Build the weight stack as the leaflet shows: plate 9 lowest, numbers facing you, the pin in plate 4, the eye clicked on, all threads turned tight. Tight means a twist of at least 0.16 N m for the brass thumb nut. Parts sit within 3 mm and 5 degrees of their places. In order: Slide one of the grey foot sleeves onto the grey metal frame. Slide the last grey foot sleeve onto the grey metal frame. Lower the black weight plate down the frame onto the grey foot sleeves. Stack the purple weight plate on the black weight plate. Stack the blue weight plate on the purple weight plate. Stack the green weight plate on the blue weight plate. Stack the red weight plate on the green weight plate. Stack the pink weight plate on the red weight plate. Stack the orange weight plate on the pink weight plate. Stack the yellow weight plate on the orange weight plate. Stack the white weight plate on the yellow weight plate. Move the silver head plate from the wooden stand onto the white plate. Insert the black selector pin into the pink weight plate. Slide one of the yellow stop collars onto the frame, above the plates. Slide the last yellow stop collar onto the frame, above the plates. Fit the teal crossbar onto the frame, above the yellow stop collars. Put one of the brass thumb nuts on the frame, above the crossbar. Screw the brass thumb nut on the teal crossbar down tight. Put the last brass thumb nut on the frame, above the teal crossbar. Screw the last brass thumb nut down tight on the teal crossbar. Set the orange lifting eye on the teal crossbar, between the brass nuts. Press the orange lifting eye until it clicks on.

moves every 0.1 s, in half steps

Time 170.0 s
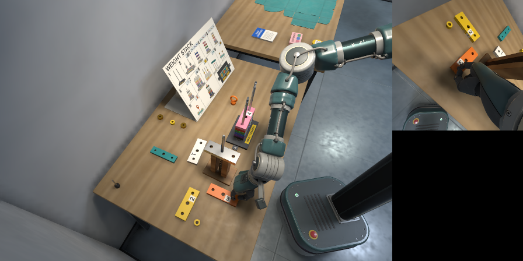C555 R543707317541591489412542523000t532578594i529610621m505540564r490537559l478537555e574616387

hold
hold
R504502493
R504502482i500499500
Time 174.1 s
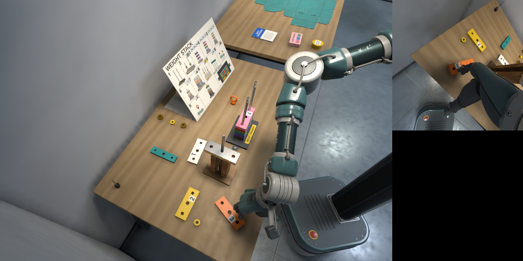C555 R545696297541590490412543523096t515489623i524605624m506606625r490539565l478539559e572612371

R492488500502494502500t500512501i500490501m500488500
R483482502502484509500t500512501i500487501m500488500r500501501
R470488508506466518500t500512500i500489500m500488500
R461500510508448526500t500506500i500489500m500489500
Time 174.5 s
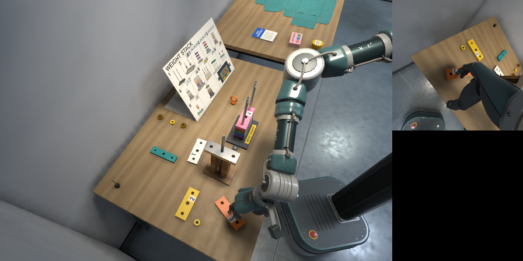C555 R539694298534594500406534507071t515504625i524590626m506590625r490540566l478539559e571610371

R455508510507438534500t500505500i500496500m500495500
R454514512502436537500t500504500i500496500m500497500e497490524
R460516514498440534500t500507500i500499500m500498500
R466516513496448528500t499500500i500500499m500499500
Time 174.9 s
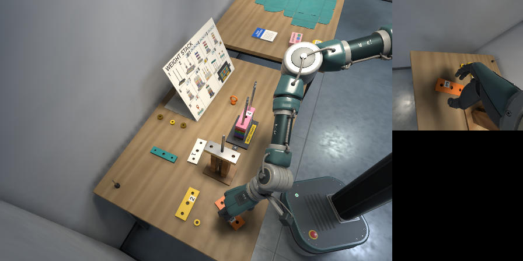C555 R528697301506599510408510463060t515510624i524585626m506585625r490540566l478539559e571608376

R469516512495458523500t500505500i500498500m500497500
R474516508496470518500t500499500i500499500m501500500
R482514506498482510500t500499500
R489510506m500501500
